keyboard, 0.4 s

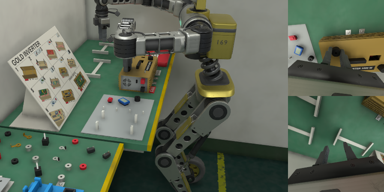R -209 574 1703, 0 100 0, 45 0 -90, 47. L -59 620 1409, 0 100 0, 46 0 89, 25. Base. Camera 710, 2 48 88, 100 -3 0

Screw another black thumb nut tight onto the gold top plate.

L> e46 z13
